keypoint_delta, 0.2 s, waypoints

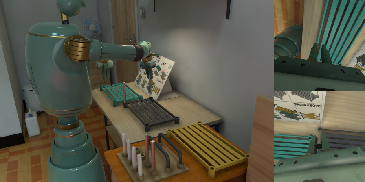R 65 529 1658, 15 98 10, 64 -2 -77, 15. L -249 559 1778, 1 100 0, 92 -1 38, 14. Base. Camera 714, -2 35 94, 100 5 0

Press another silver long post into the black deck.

R502503501510499490490500512 L500501499 B500500500
